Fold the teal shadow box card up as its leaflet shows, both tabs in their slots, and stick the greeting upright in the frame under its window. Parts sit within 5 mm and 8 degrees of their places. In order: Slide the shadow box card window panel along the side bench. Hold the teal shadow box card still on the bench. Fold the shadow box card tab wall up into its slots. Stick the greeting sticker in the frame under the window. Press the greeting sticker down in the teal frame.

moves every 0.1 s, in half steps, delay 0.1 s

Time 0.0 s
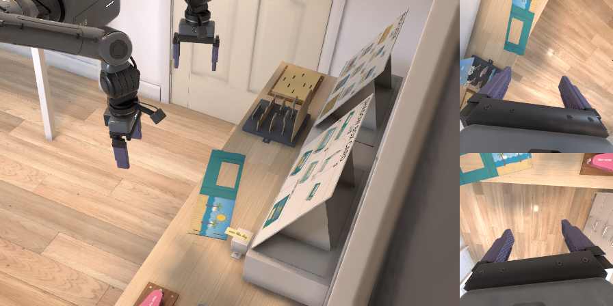C541 R459736512507600505485506401094e389640487 L494725592501599487400501501094e508635672

hold
R500494500 L500494500
R500482500e500482500 L500482500e500482500
R500466500e500464500 L500466500e500464500
R501454498e500456500 L501454498e500456500
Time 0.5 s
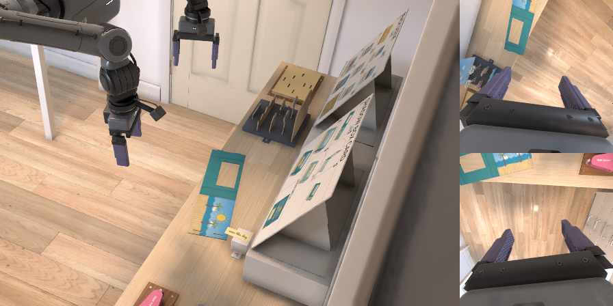C541 R459731512507600505485506401094e389635488 L494719592501599487400501501094e507631672

R500448500e497456501 L500448500e499454502
R500452500e497456501 L500452500e499454502
R500458500e500456500 L500458500e500458500
R500464500e503460499 L500464500e501462498
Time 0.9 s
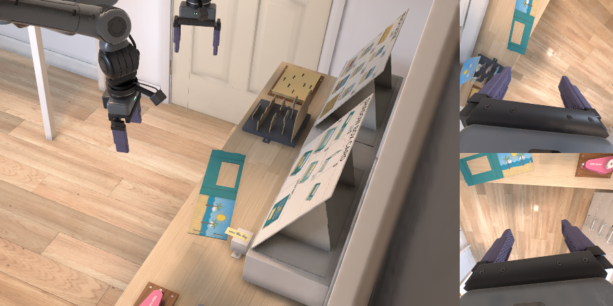C541 R459721512507600505485506401094e388626488 L494710592501599487400501501094e507621672

R500474500e504464498 L500474500e502466497
L500490500
L500498500
R499500502
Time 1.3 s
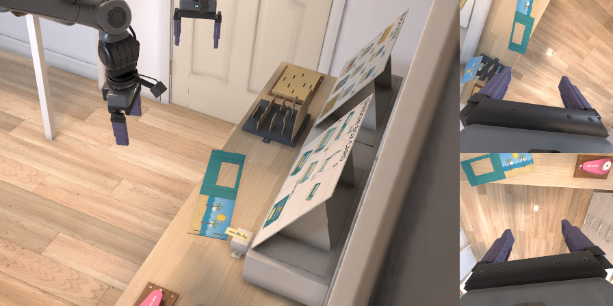C541 R459718512507600505485506401094e389621487 L494707592501599487400501501094e508617672

hold
hold
hold
B500496502
B499489506
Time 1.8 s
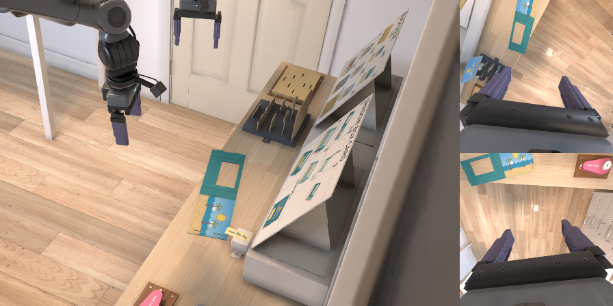C541 R459718512507600505485506401094e389621487 L494707592501599487400501501094e507617671

B498481510
B497474514
B497467517
B497461520
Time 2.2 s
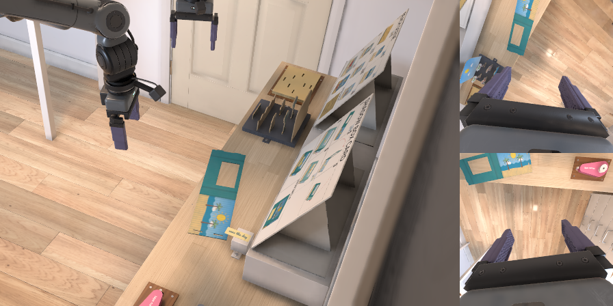C541 R459718506507600505489506401094e390621477 L490707587502599487400501497094e500617666

B497455523
B496449527
B496444529
B496441531
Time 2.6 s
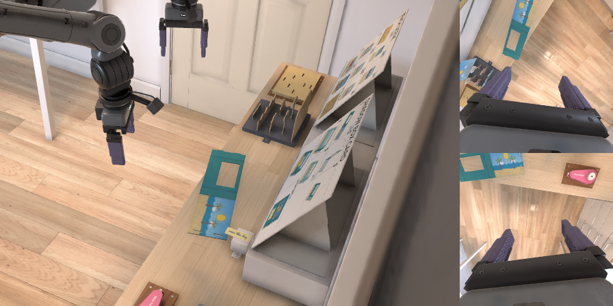C541 R459718492506600506497506400094e392621456 L484707575503599487401501490094e487617654

B495438533
B495434535
B495432536
B496431536
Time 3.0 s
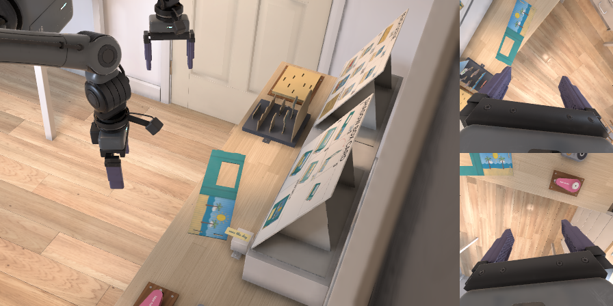C541 R460718472505600506507506400094e398621429 L476707558504599487402501479094e471617636

B496430536
B495430536
B495432536
B495434535
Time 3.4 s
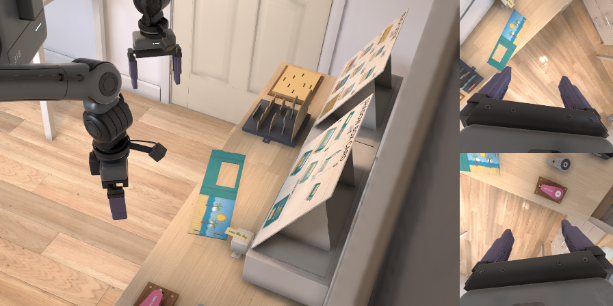C541 R464718451505600507518506402094e407621402 L470707538505599488405501469094e456617615

B496437533
B496440531
B496444530
B496448527
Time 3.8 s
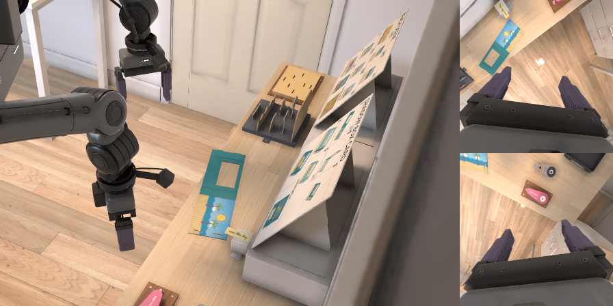C541 R470718431504600507529506405094e417621379 L467707518507599488409501458094e445617596

B496454524
B496460521
B497466518
B498473515
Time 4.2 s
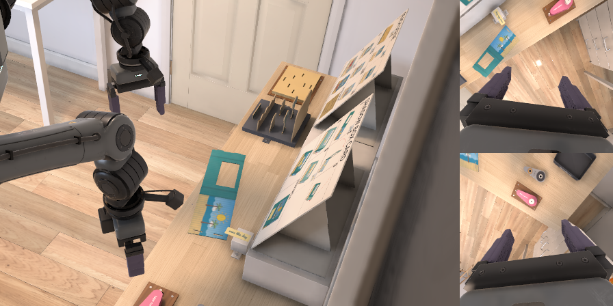C541 R475718419503600507536506407094e425621363 L465707506507599489412501452094e439617582

B498480511
B499487507
B500494503
hold
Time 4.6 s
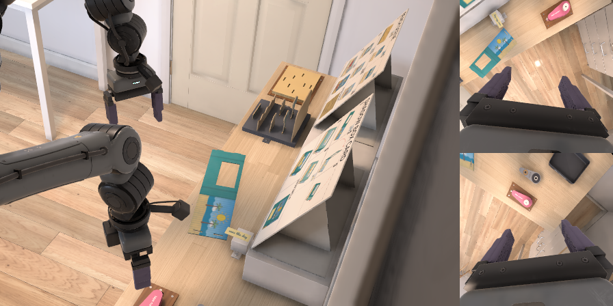C541 R476718415503600507538506408094e429621358 L465707502508599489414501450094e437617577

hold
hold
hold
R502500501503500499460 L502504501496498499464
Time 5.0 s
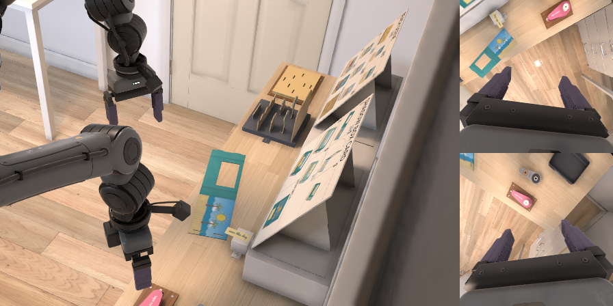C541 R477718416503600508538506408094e429621358 L465707502508599489413501450094e437617577

R502502504506502499460 L505508503491494499500
R504504508509504497460 L510514510482488498500
R506506512516506494500 L514522512473482496500
R508508517523508491460 L519530518463472497500
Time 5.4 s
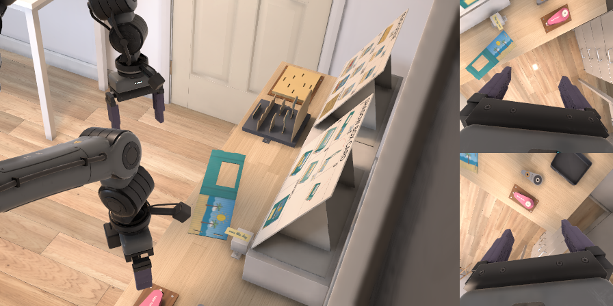C541 R477719417505599513536511407081e426625354 L467709503510597480417497444092e435623587

R509508518526510491460 L524536521453466497500
R511508522531510490460 L529540525445460499500
R513510523534512489460 L532542527440454502500
R513512523532512488469 L533542530438450506500e417604586
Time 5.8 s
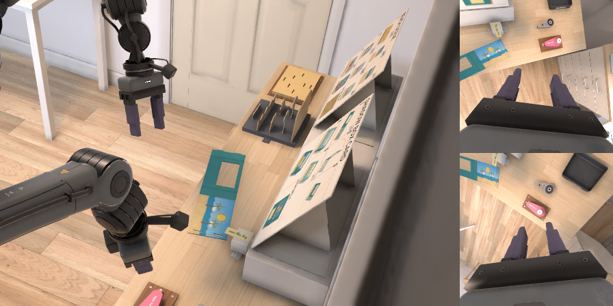C541 R480720421514593534530529409024e418642345 L473717508521584450435474428058e423645611

R515512525532514485500 L533540533437448510500e415598568
R515512527532514485500 L535538534434446515500
R515514527530516484500e452622492 L536538537432444518500
R518520530529518483500e450616502 L536538537435444521500
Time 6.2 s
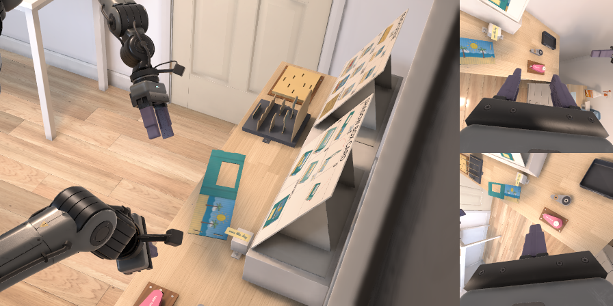C541 R484723428530578555524549417000e407669340 L482727516543553426475428435058e406665622

R521524534529520483500e450606509 L534540538435444524500
R523528537529520483500e455592515 L535540541433444527500
R521534541525522485500e465580519 L535538541433444527500
R522538546520522489500e480574525 L533538540435444528500
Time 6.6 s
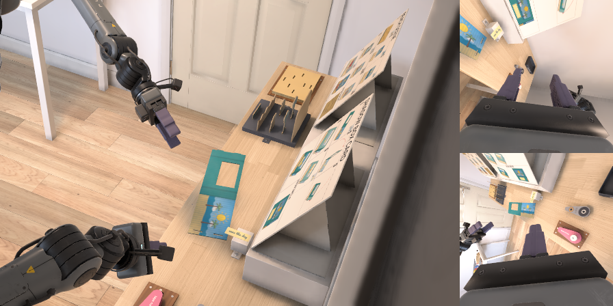C541 R488729435546563563520562424000e398689343 L488735524563530429510406469058e400678623

R524542550517520492500 L533540540435444531500
R523546552511516498500 L532540542435444531500
R520550555505514503500 L532540542435444531500
R519550557498510506500 L530542540438444530500
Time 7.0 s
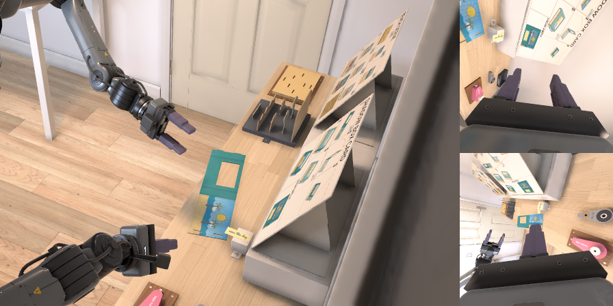C541 R492739446557554562511569429000e400707352 L495744534584518449534410526058e399691619

R516550557495504511500 L529544542438442530500e513554470
R515550556491500513500 L529544542438440530500
R515550556488498514500 L528544541440438531500
R514550558485498514500 L525548541441436530500
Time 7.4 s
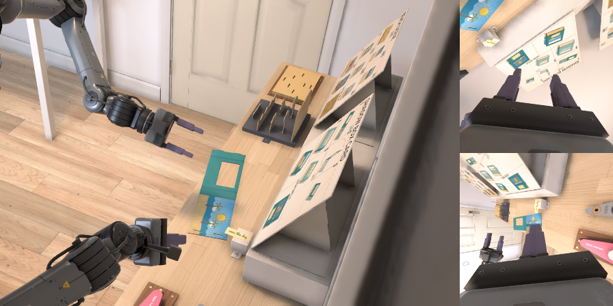C541 R496750459554562558504567425000e410719365 L501754544595523481529443577058e401702613

R512548560483496515500 L522548542444436529500
R512546557482496512500 L521548541446436529500e517530468
R514544558482496512500 L521548541449434528500
R514546558480496511500 L518548537452432528500
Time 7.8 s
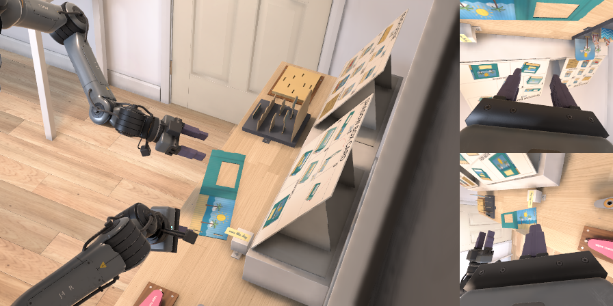C541 R499761472545574550499557418000e424725380 L506765553589543514492484598058e404710606

R515544556483498508500 L516548537455432527500
R515542556485500507500 L514546536459432528500
R515540556485500507500 L509544536464432528500
R515540559490502508500 L509544536467430526500
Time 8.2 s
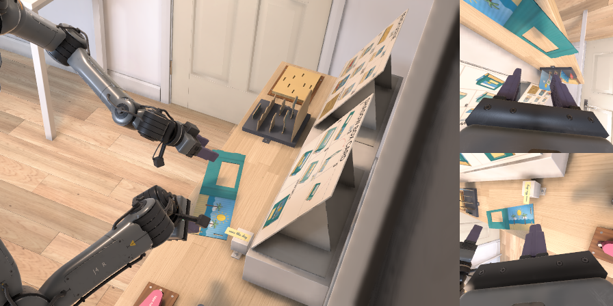C541 R503772487539583540497545410000e434728396 L510777562559571538438510578058e402725590

R517538560494504508500e523510572 L508542535470430526500
R515536556497506508500 L506538531474436523500
R513532552499506509500 L507532525481442521500
R511524544502506508500 L508524517486452517500
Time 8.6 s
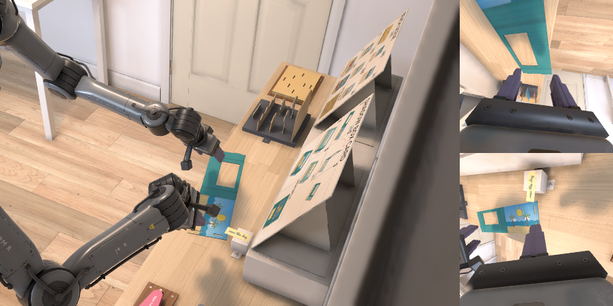C541 R506780500534587536491541409000e439729411 L511786569523587543407506536058e412731570

R509518533503504507500 L506516512488464514500
R502514521501502506500 L503512509493476510500
R503508514502502504500 L501506506497486505500
R503502507 L501502503499492502500
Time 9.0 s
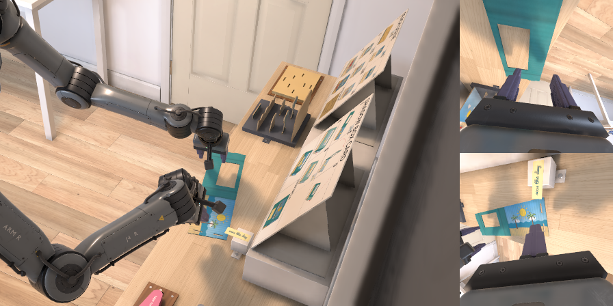C541 R508783505531588536487542410000e440729417 L512789571507591540401500517058e419729563

L502500501
hold
hold
hold
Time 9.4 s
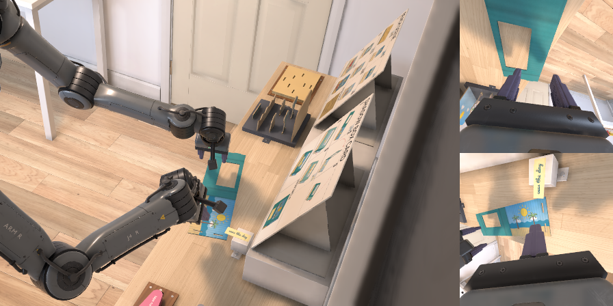C541 R508783506531588537487543410000e440729417 L512789571506591540401500515058e420728563

L500500500
L500502500
L500508500
L501518498
L502528497
L502534497
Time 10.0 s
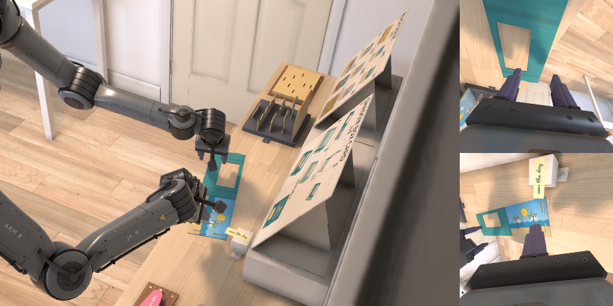C541 R508783506531588537487543410000e440729417 L512792571506591540401500515058e421728561

L502536497500502500500
L501532498
L498524499
L501516498
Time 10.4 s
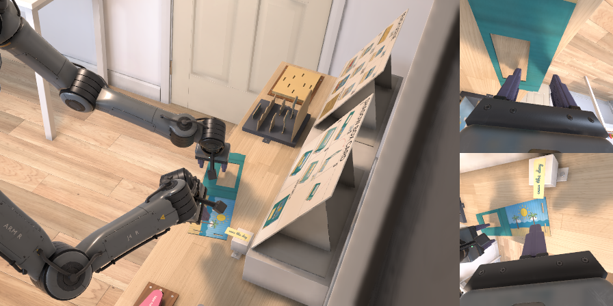C541 R508783506531588537487543410000e440729417 L512800571506591540401500515058e422728559

L501510498
L500504500500500500478
hold
hold
hold
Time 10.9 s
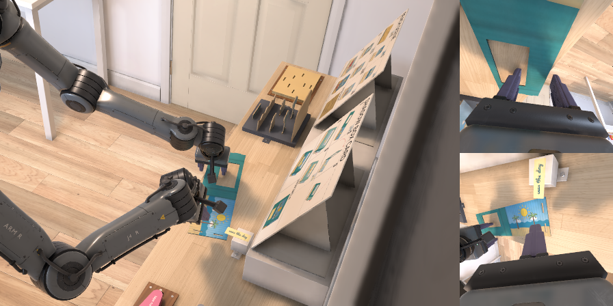C541 R508783506531587537487543410000e440729417 L512801571506591540401500515058e422728558

hold
hold
hold
hold
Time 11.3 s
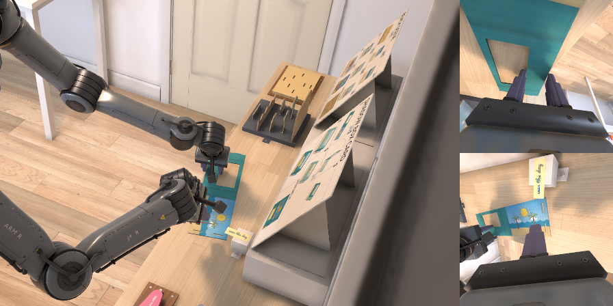C541 R508783506531587537487543410000e440729417 L512801571506591540401500515040e422728558

R498500496 L498500496500500500496
R494500491 L494498491
R488500479 L488498479
R481500465500502500500 L479500466
R471500454 L473500455
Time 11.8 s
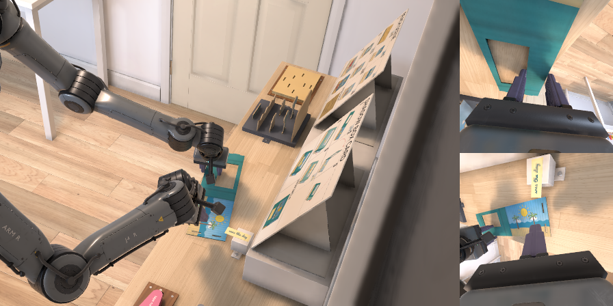C541 R506783502532587537486543411000e438730412 L510801568506591540401500515039e420730558

R467500446 L469502447
R469500447 L469502447
R472500452 L472500452
R477500463 L478500465
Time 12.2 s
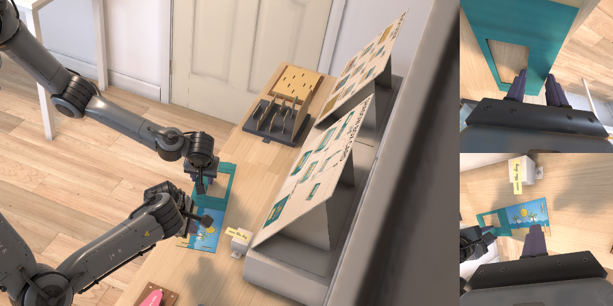C541 R499783491532587537486543411000e432731401 L503801556506591540401500516039e415733557

R485500475 L486500478
R494500488 L494500488500502500511
hold
R500500500 L500500500
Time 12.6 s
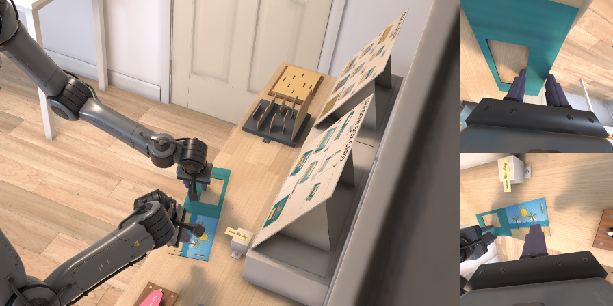C541 R496783486532587537486543411000e430731398 L501801552507591540401500516039e413734557

hold
hold
hold
R502502501 L500498500498498499500
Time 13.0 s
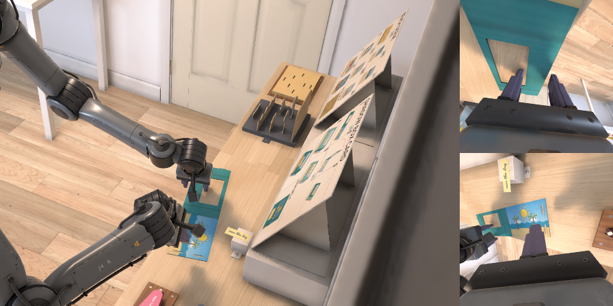C541 R496783486532587537486543411000e430731398 L501801552507591540401500516050e413734557

R502506504 L499494502498498496500
R504514508 L498488503497500493500
R506522512e497506512 L495484507496498488500
R510530514 L494482508495496479480
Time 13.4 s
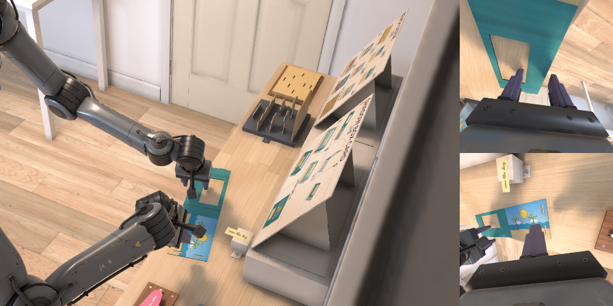C541 R498787488532588537486543411000e430732400 L500798552513592538401508514050e410735560

R512536518 L492482512492496470500
R512538518 L490490515489496463500
R510538517 L489498516488494458500e421518533
R508534513 L487500515487492455500e416514530
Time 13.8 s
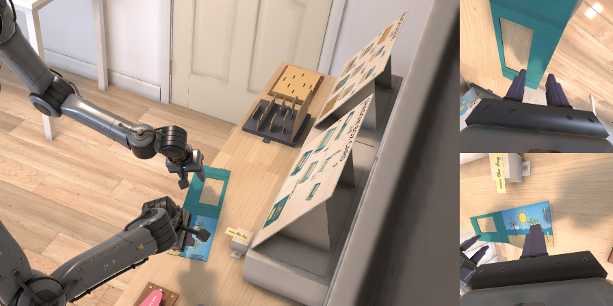C541 R500794491531588537486543411000e431732403 L498796555535588532406533509030e395739567

R508530510 L488500518488494453500e414514519
R504524505 L488500518487494452500e416510513
R502518501 L486500517487492452500
R502512501 L486498517487494452500
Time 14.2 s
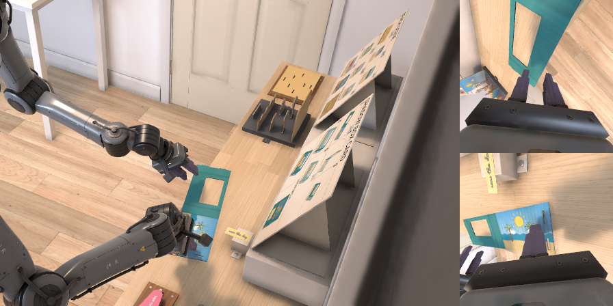C541 R501800493532588537486543411000e432732405 L495796559563573526424565499030e377741570

R500508500 L486496520488494450500
L485496519487494452500
L484496520487492452500e453496504
R500504500 L484494520487492452500
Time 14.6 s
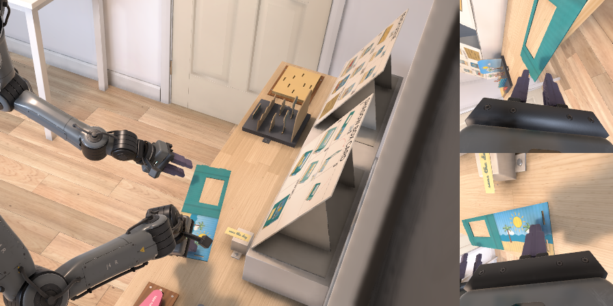C541 R501801493532587537486543411000e432733405 L492795563584549524453587488030e364741571

L482494519487494452500
L480494518487494455500
L483494518489494459500
L487496513493496468500
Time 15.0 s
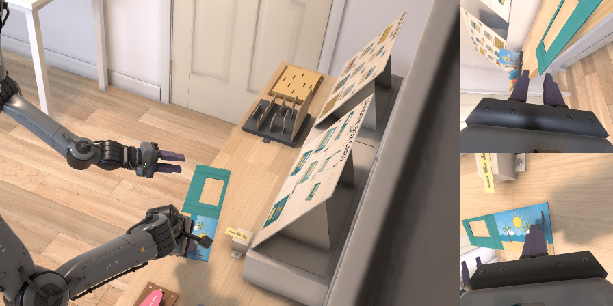C541 R501801493532587537486543411000e432733406 L488794568595520525485596477030e359742567

L492498509495498479500
L495498507498498489500
hold
hold
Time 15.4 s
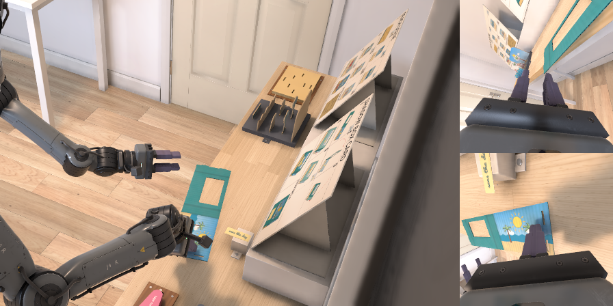C541 R501801493532587537486543411000e432733406 L487793569596511526495597475030e359742565

hold
hold
hold
L502500501
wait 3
L503504502504500498490
L508510503508500498500
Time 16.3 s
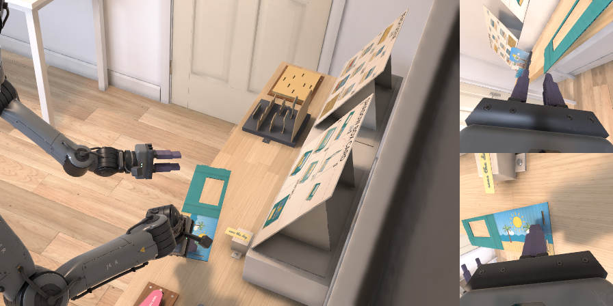C541 R501801493532587537486543411000e432733406 L487794569596511526496597475030e360742564

L514520505517500497500
L520530506522500496500
L527532506525500495500
L529528508524500497500
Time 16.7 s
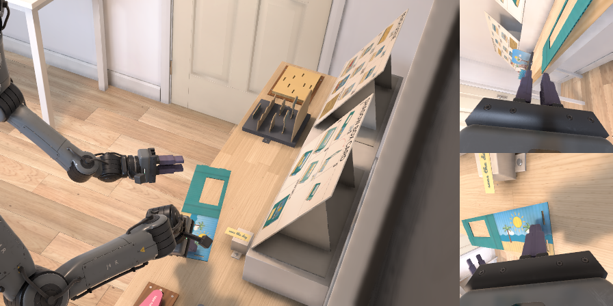C541 R501801493532587537486543411000e432733406 L491799570596505527498599489020e370744560

L529520508516500499500
L526510508508498498500
L523504509
L520502506502500501500
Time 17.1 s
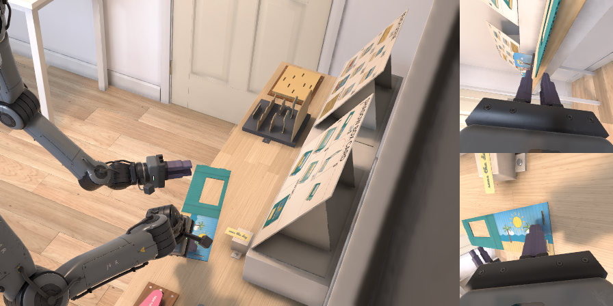C541 R501801493532587537486543411000e432733406 L497802572596500528501600500020e380744556

L515500506
L509502501
hold
L502500501
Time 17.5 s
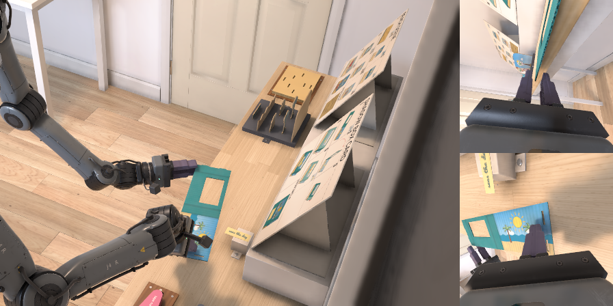C541 R501801493532587537486543411000e432733406 L500803573596500527500600500020e382744556

hold
hold
L498500499500500500480
hold
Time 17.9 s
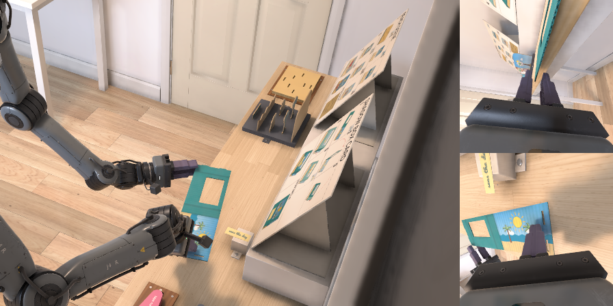C541 R501801493532587537486543411000e432733406 L500803573596500527500600500020e382744556

L500500500
hold
hold
hold
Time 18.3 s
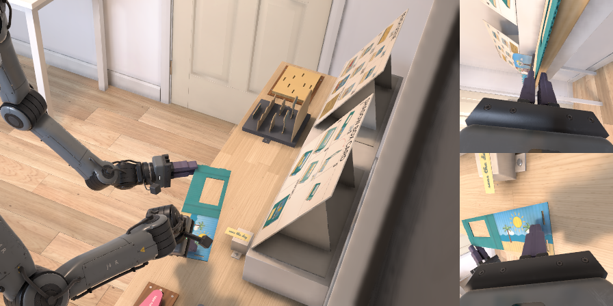C541 R501801493532587537486543411000e432733406 L500802573596500527500600500002e382744556

L500500500
L500494500506500499500
L498484499513500499500
L499466497524500497500
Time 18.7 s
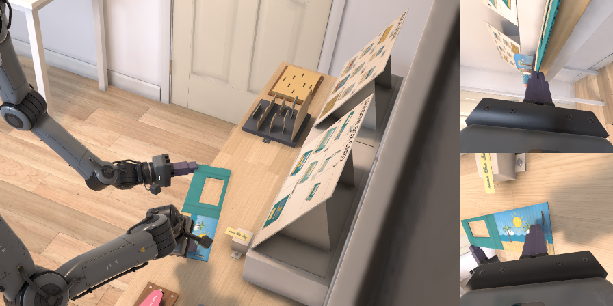C541 R501801493532587537486543411000e432733406 L500801573596498527501600505002e382744556

L499452494535500495500e498498518
L499442487544500492500e498496520
L498434482550500491500
L497434476550502491500
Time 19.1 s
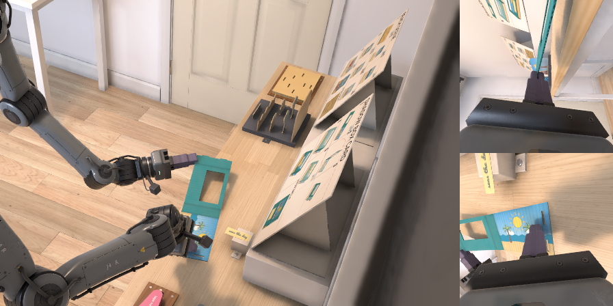C541 R501801493532587537486543411000e432733406 L499786570596483524506591541002e380744561

L496434471552500492500
L493438464552500492500
L493442461553502490500
L493446457553502490500
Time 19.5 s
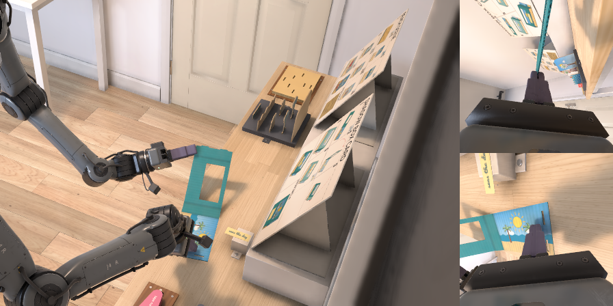C541 R501801493532587537486543411000e432733406 L498774563594470515511571570002e379743566

L493450454552500492500
L491454453552500492500
L492460451552502492500e512486535
L492466448552502492500e518486534
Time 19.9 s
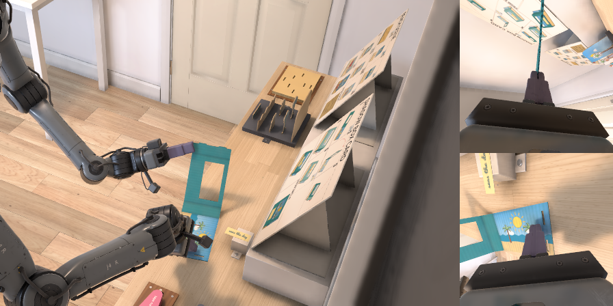C541 R501801493532587537486543411000e432733406 L497764552592461501515537592002e380740573

L491470446553500490500
L490474444552500492500
L491476443552502492500
L491484443553500493500
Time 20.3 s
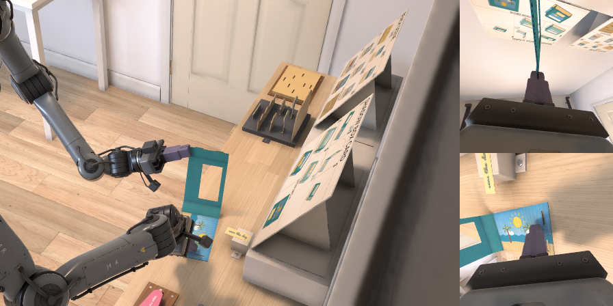C541 R501801493532587537486543411000e432733406 L494758540589457485516497599002e383737579

L490488444553500493500
L491494446553500493500
L492498451552500492500
L494504452552502492500
